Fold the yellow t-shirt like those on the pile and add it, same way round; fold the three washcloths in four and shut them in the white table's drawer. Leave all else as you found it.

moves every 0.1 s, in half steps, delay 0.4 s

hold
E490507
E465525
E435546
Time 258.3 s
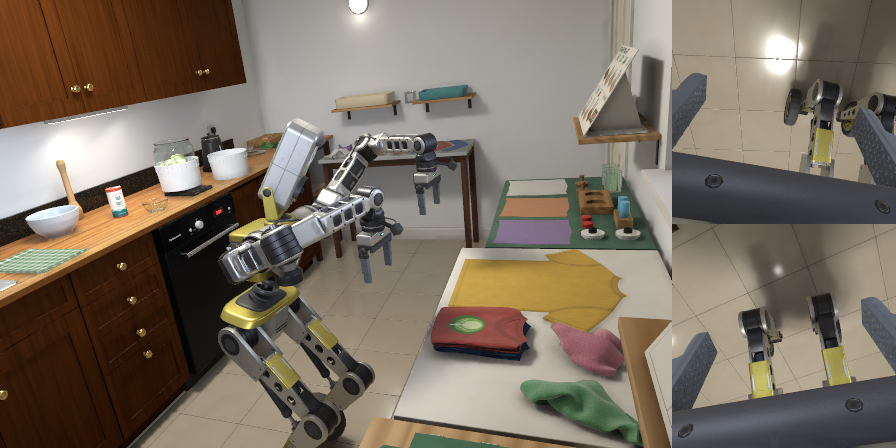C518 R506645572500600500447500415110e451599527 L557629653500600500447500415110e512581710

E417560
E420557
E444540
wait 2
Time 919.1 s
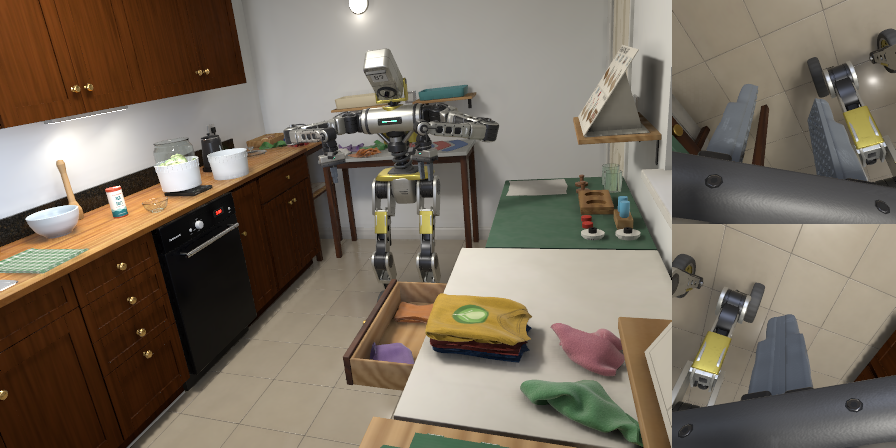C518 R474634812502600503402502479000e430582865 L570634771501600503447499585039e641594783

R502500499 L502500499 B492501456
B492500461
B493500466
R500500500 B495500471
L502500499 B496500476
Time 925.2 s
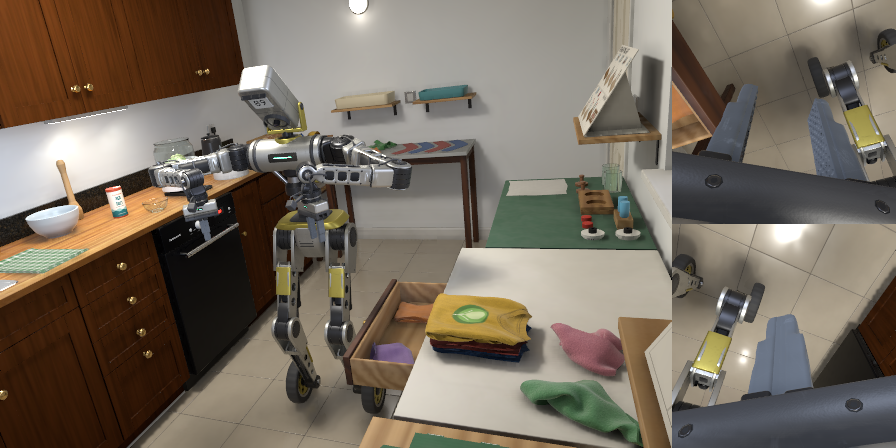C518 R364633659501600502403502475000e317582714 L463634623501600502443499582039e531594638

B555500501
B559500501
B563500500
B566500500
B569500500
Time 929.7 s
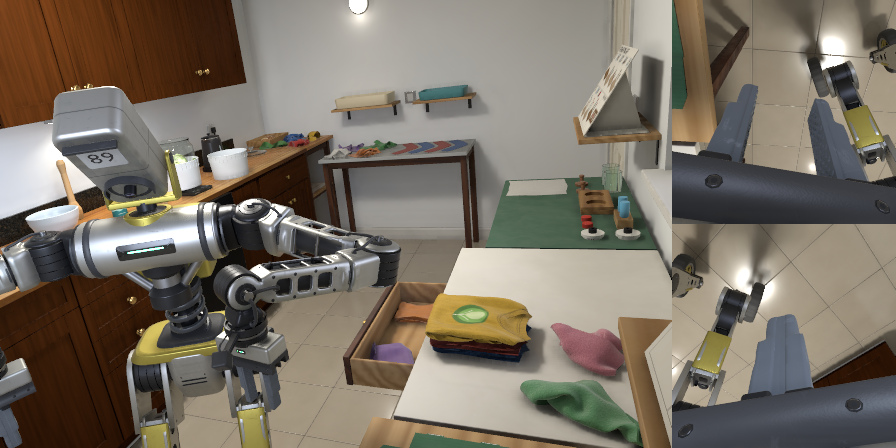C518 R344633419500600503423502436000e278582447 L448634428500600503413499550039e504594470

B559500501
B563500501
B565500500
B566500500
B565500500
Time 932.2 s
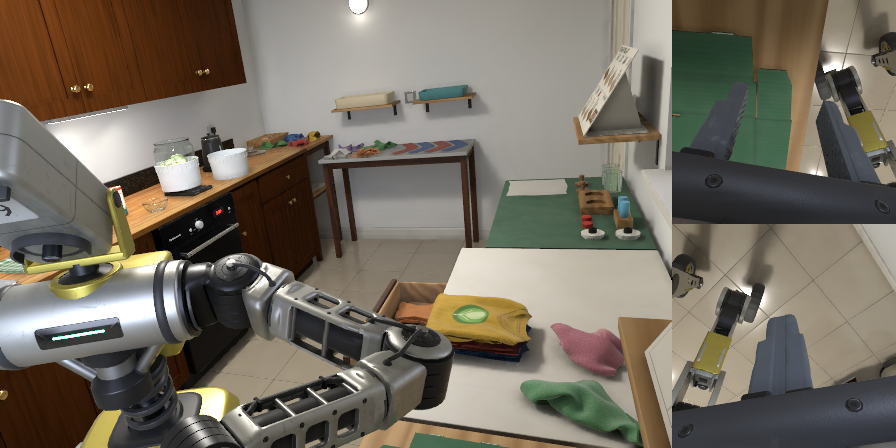C518 R351634334500600503424502435000e286582362 L458634337500600503413498549063e510594384

L530506425496498500500
L527504428
L522504438
L519504448498498500513
L516504459
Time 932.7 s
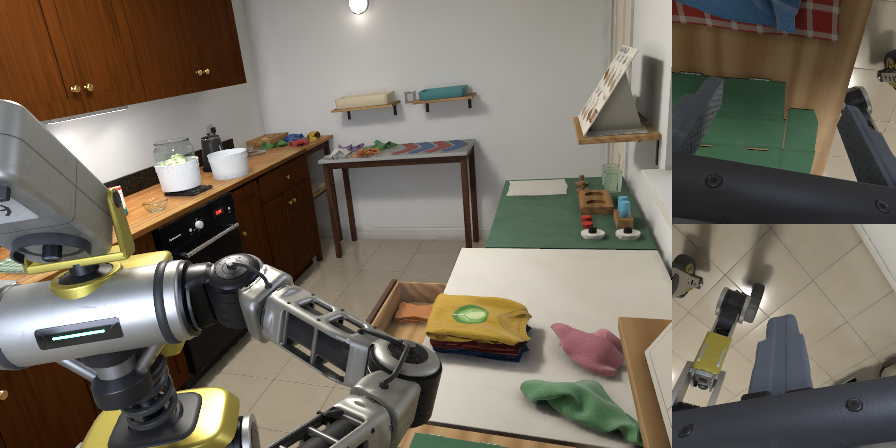C518 R351634334500600503424502435000e286582362 L465636318500600502412499548087e505594378

L511504469
L506502482
hold
hold
hold
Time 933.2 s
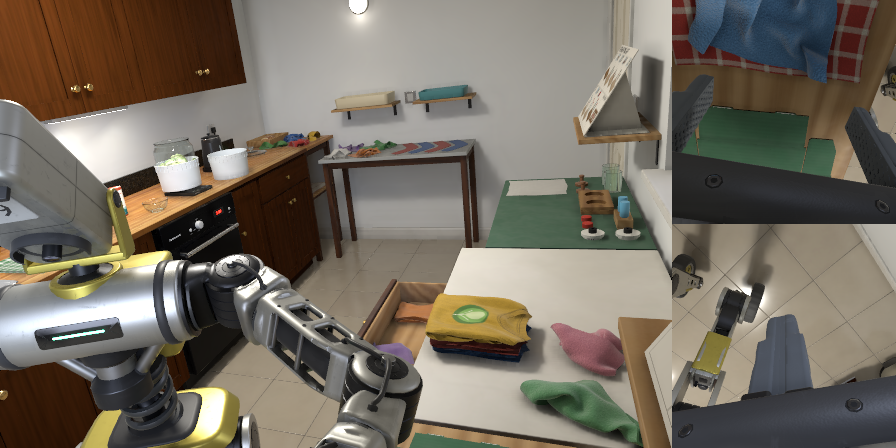C518 R351634334500600503424502435000e286582362 L471637304500600501412499547100e498593370

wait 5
L495510508498504500500
L488522517498510500477
L483536524500516500500
L479546530500520500474e513514515
L476550534500522500500
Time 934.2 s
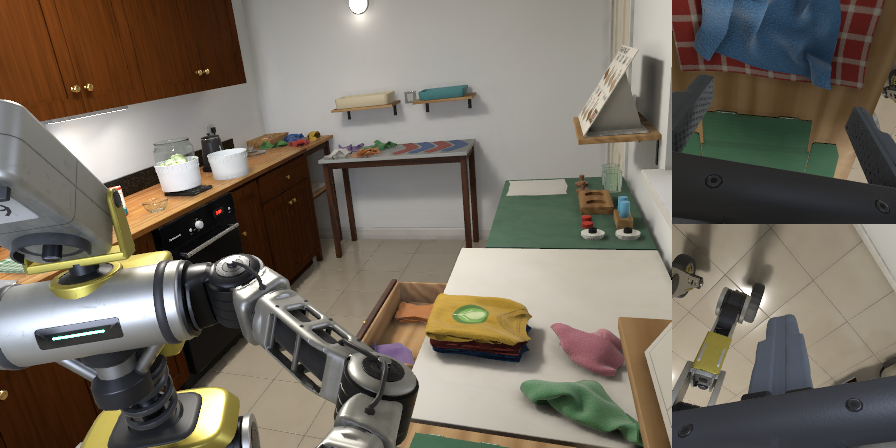C518 R351634334500600503424502435000e286582362 L471638303500600500412500547100e497593369

L477546532500520500492
L479538526500516500500
L486528519500512500500
L493516511
L498504502500502500500
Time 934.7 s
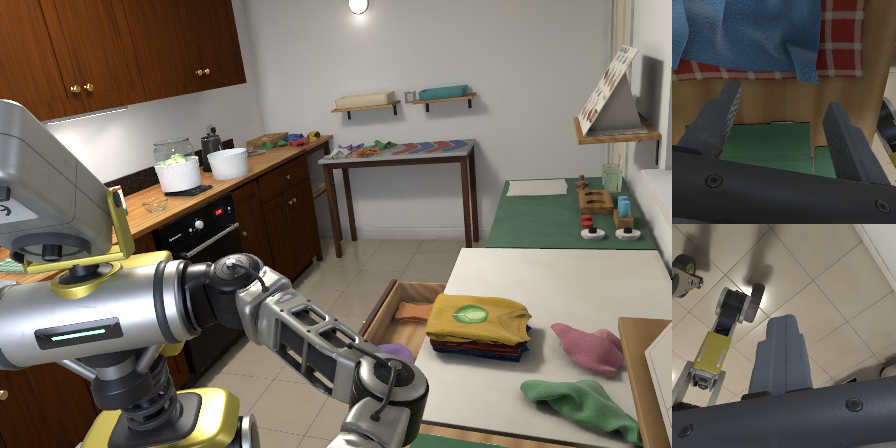C518 R351634334500600503424502435000e286582362 L466649310500600499421501561054e500597373

hold
hold
L498502498500506500500
L494508495500512500500
L492514495502516500500
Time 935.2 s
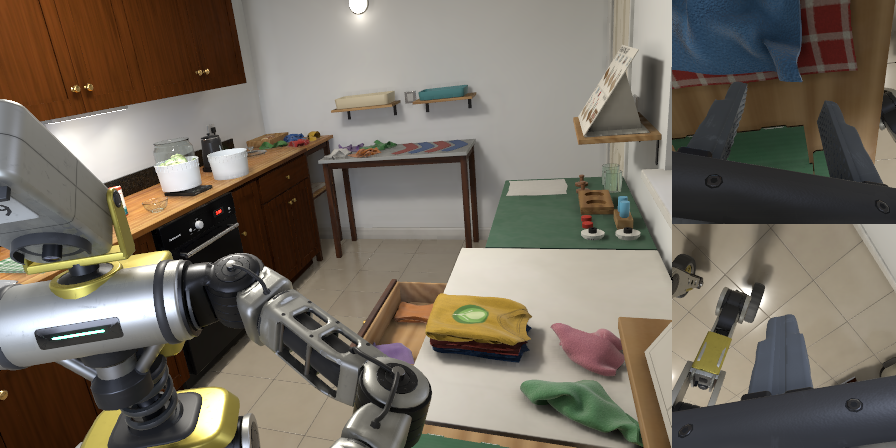C518 R351634334500600503424502435000e286582362 L463654314500600499426501567054e501600375

L493522493502520500487
L493532493500526500500
L492540495500528500500
L496544498500520500500
L498544498500514500500
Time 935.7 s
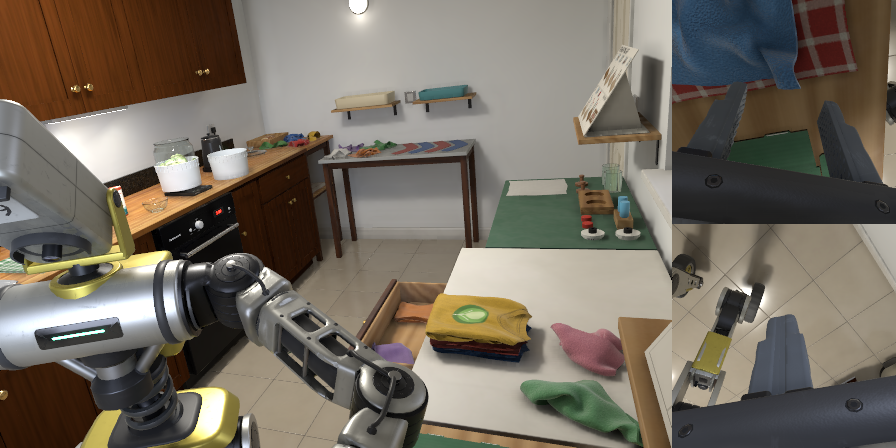C518 R351634334500600503424502435000e286582362 L462656313500600500433500574054e500600374

L498540500500510500500
L500532500500506500500
L500520500
hold
hold
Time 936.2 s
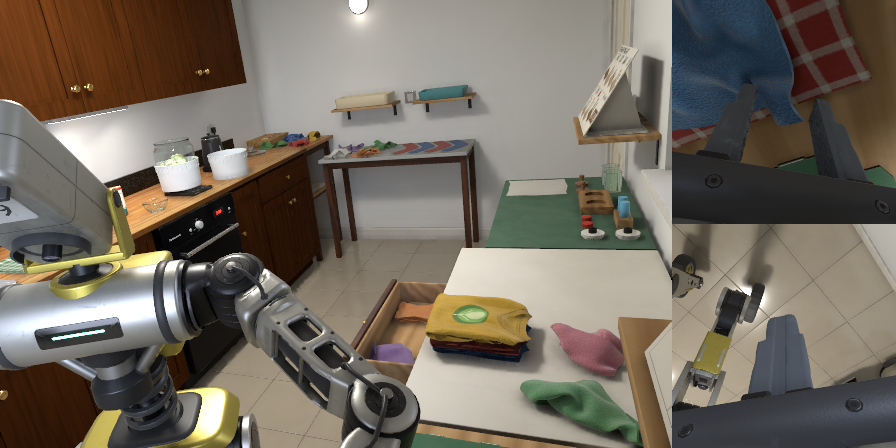C518 R351634334500600503424502435000e286582362 L461667312500600500448500586041e497604373

hold
L500498500500500500490
L500498500498500502490
L500498500498500502490
L502500500500500500490
L500500500500500500497
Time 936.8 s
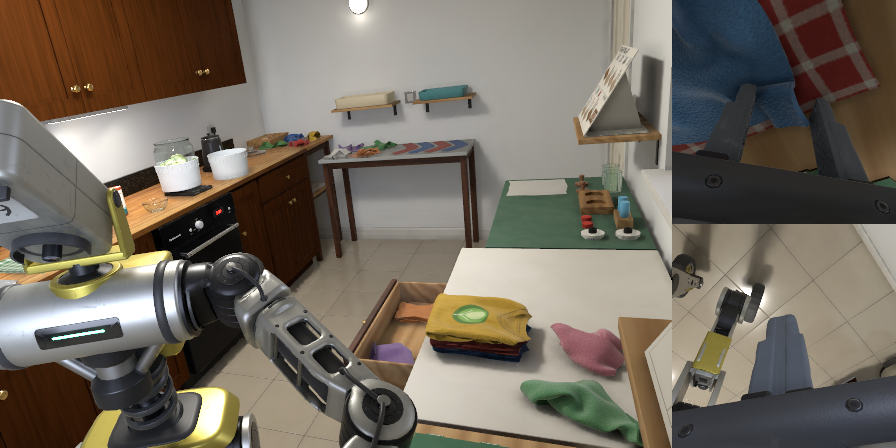C518 R351634334500600503424502435000e286582362 L461671312500600501450500586041e496606373

hold
L500500500500500500497
hold
hold
L500500500500500500492
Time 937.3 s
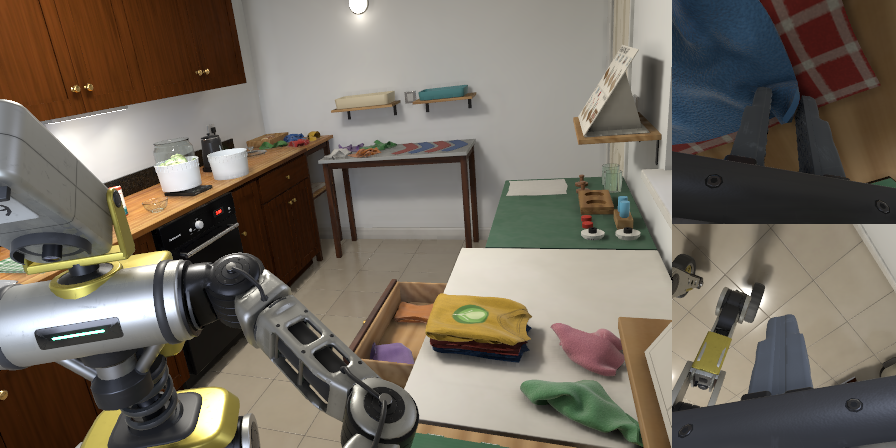C518 R351634334500600503424502435000e286582362 L461670312500600500450500586020e497606374

L500500500500500500492
L500500500500500500495
hold
hold
hold
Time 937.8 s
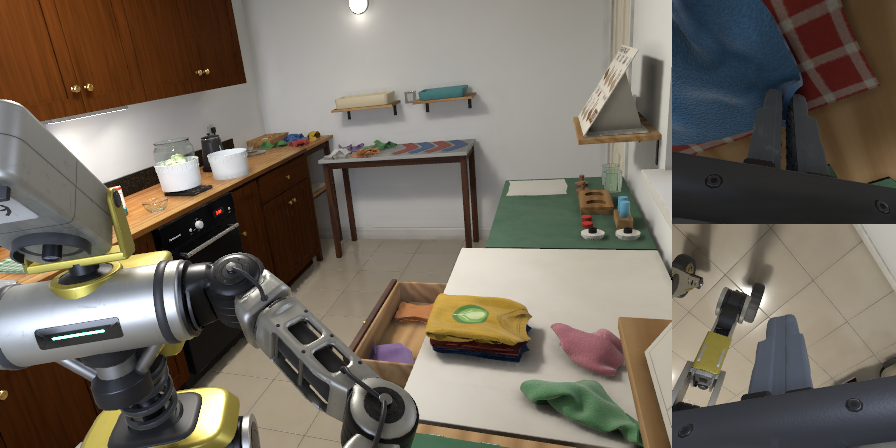C518 R351634334500600503424502435000e286582362 L461670312499600500450500586005e497606374

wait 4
L502492498
L502484496500500498500
L503478494498500498500
L501478494
L503478494498502498500
L503476494
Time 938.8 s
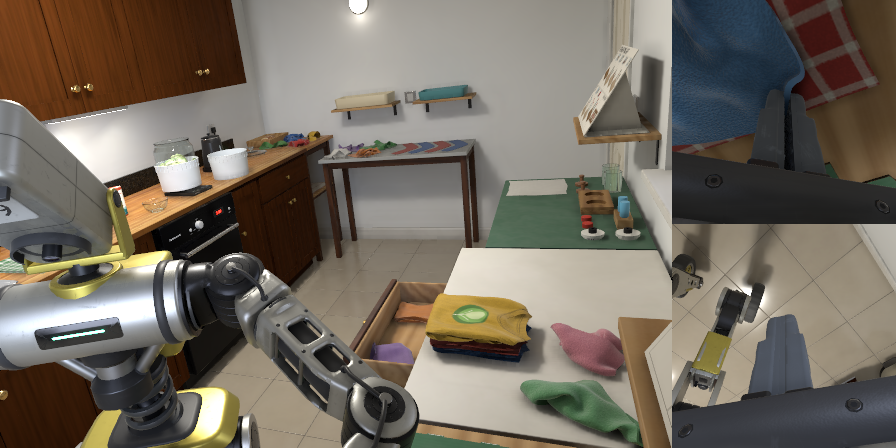C518 R351634334500600503424502435000e286582362 L461670311499600500450500587002e497606374

L503474492498500500500
L503474492496500500500
L505472490496500498500
L505468490
L503464488498502498500
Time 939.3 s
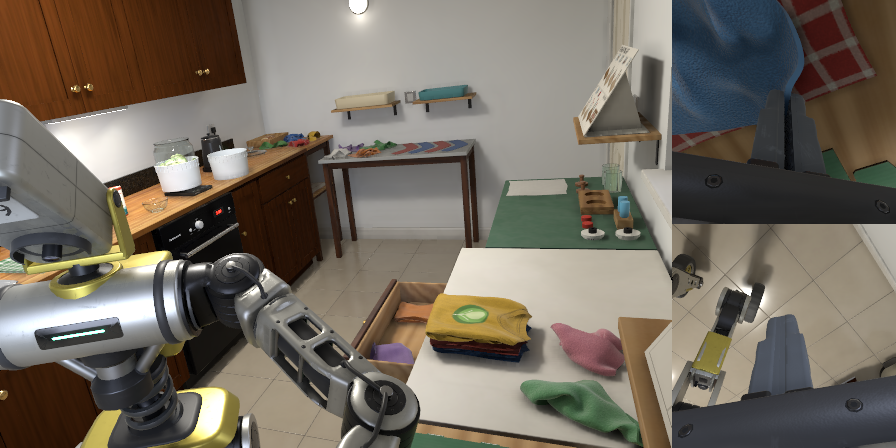C518 R351634334500600503424502435000e286582362 L461663310501600498451502587002e497603373

L503464488496502498500
L503462486494502495500
L505460486492502495500e505474494
L506456482488502495500e506474497
L506454481487504493500
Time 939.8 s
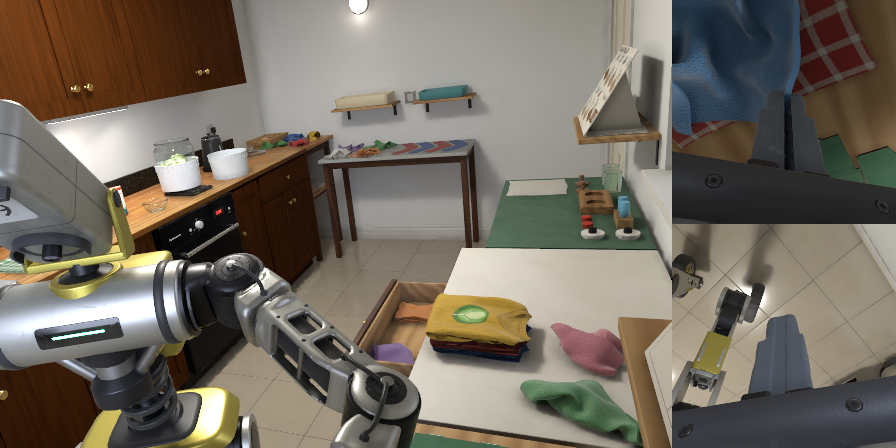C518 R351634334500600503424502435000e286582362 L462654307503600496452505587002e497600372

L506454481485504492500
L506452477483504490500
L509450475483504490500
L507448475483506490500
L508448477483506492500
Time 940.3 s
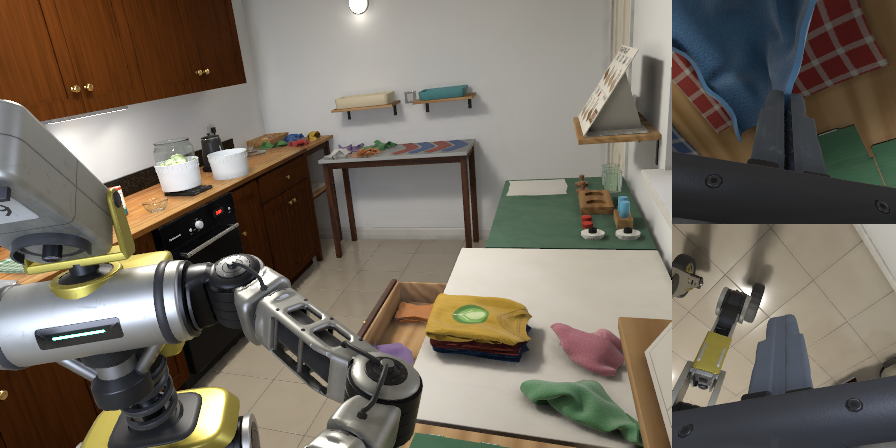C518 R351634334500600503424502435000e286582362 L464642303508599486454516588002e498595371

L508446477481506492500
L508444477479506490500
L506442479479506490500
L506442479479506490500
L506440479477508492500
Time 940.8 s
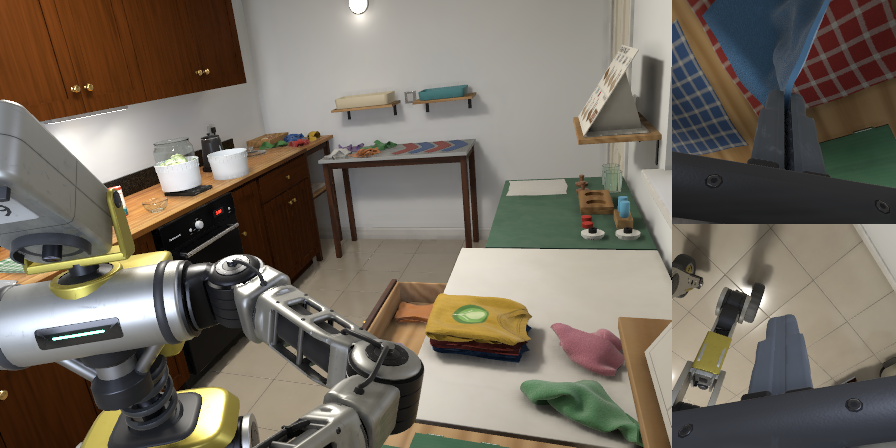C518 R351634334500600503424502435000e286582362 L466629296514594470460533586002e499590370

L506442481475510491500
L508442481477508492500
L506444482477508492500
L504446484477508492500e509484509
L503450490479506492500e509484509
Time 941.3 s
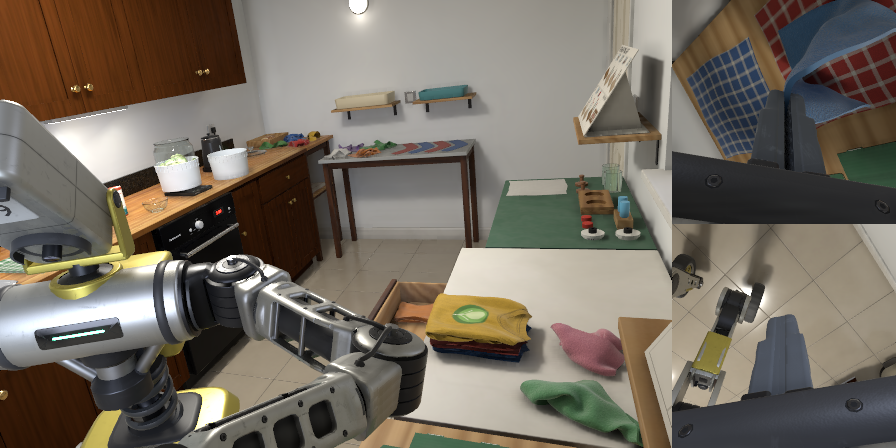C518 R351634334500600503424502435000e286582362 L467613290519585450469553579002e501585371

L503456494481506492500e511488511
L500462498482508494500
L498462502484508494500
L495464508484508496500
L491468511486508497500
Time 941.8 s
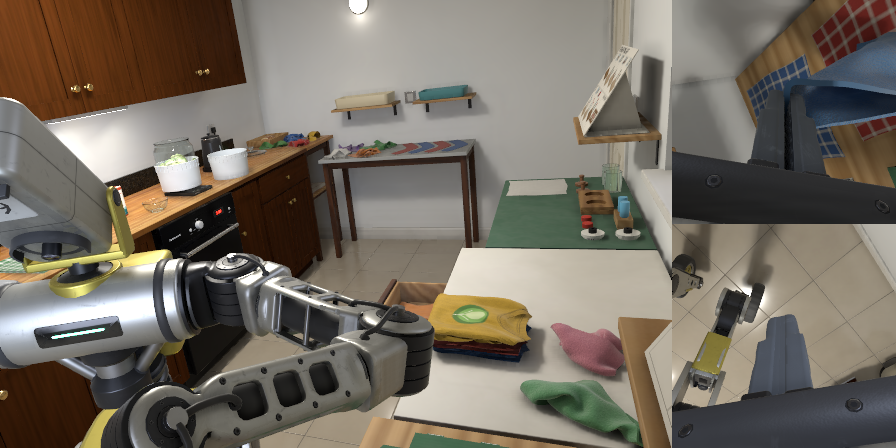C518 R351634334500600503424502435000e286581362 L469598286521571433479571568002e504581374

L488472515488506497500
L486474517490506497500
L486476519490506499500
L486480521490506499500
L486482521490506497500
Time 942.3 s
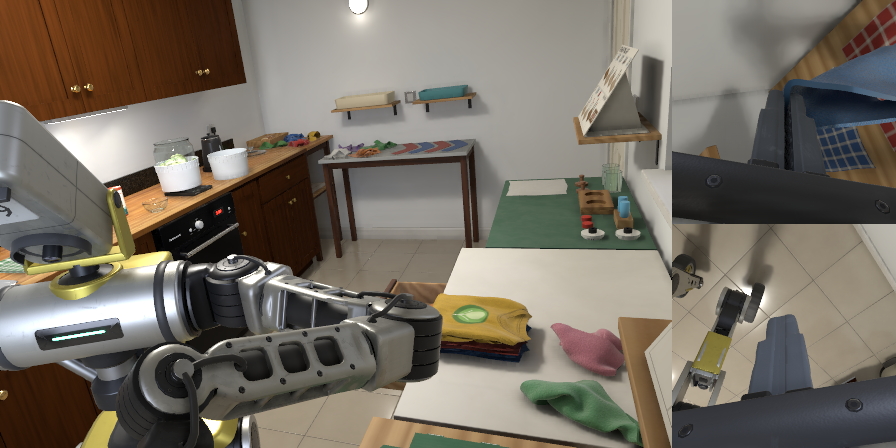C518 R351634334500600503424502435000e286582362 L467589288518560422487580559002e507579377

L486482519492504497500
L486484519492504499500
L486486519492504499500
L488486519494504497500
L488486517494504497500
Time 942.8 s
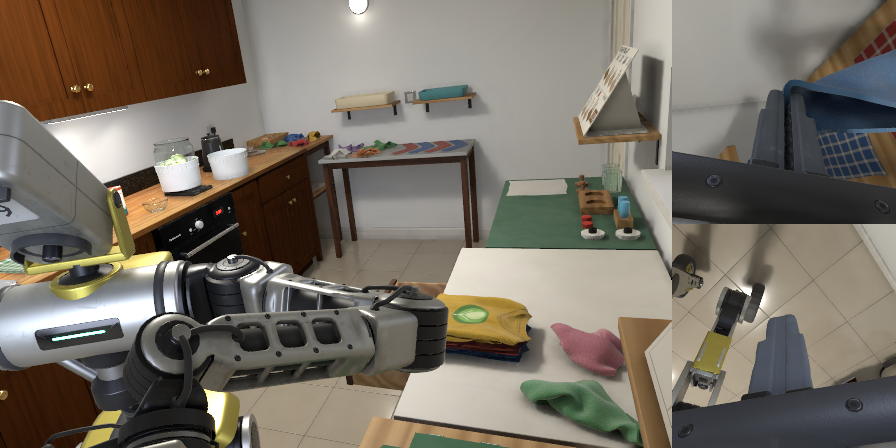C518 R351634334500600503424502435000e286582362 L464583293515552416491585552002e509579380

hold
L498498502
hold
hold
hold
